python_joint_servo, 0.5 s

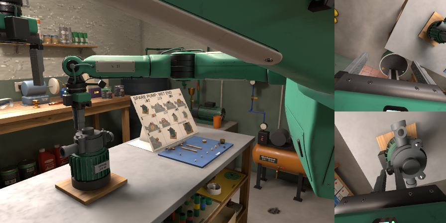R joints 89 13 -88 44 -92 90 -34, 800 -144 1038, 1 1 -100, -91 42 0, 21. L joints 114 33 -99 81 -71 97 -133, 657 194 1224, 0 0 -100, 0 -100 0, 110. Torso joints 687. Base. Camera 228 518 1265, 33 -92 -21, -94 -34 -1
right.servo_j([1.560, 0.225, -1.531, 0.765, -1.603, 1.571, -0.600])
right.gripper.move(0.021)
left.servo_j([1.987, 0.572, -1.734, 1.407, -1.240, 1.692, -2.314])
left.gripper.move(0.110)
torso.move(0.687)
base.move(0.000, 0.000, 0.000)

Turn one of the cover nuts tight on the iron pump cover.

right.servo_j([1.562, 0.214, -1.538, 0.745, -1.596, 1.575, -1.676])
right.gripper.move(0.020)
